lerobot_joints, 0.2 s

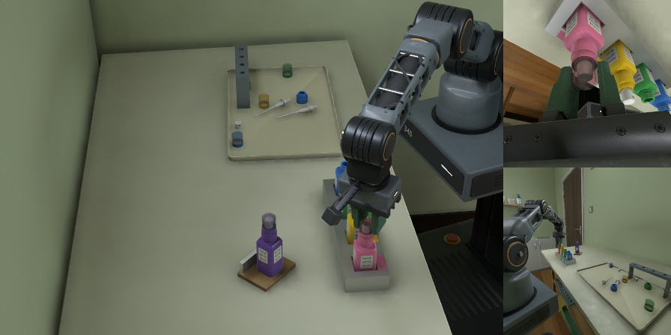R joints -39 51 54 0 84 3, 503 361 130, -12 -9 -99, 59 -81 1, 25. Torso joints 408. Base. Camera 1086 1373 1082, -27 -76 -58, -93 36 -3
{"j1.pos": -39.1, "j2.pos": 50.6, "j3.pos": 53.6, "j4.pos": 0.1, "j5.pos": 84.4, "j6.pos": 3.2, "grip.pos": 26, "t1.pos": 407.9, "forward.pos": 0.0, "left.pos": 0.0, "turn_left.pos": 0.0}

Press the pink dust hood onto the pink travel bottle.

{"j1.pos": -39.1, "j2.pos": 50.7, "j3.pos": 53.3, "j4.pos": 0.1, "j5.pos": 84.6, "j6.pos": 3.3, "grip.pos": 39, "t1.pos": 408.0, "forward.pos": 0.0, "left.pos": 0.0, "turn_left.pos": 0.0}
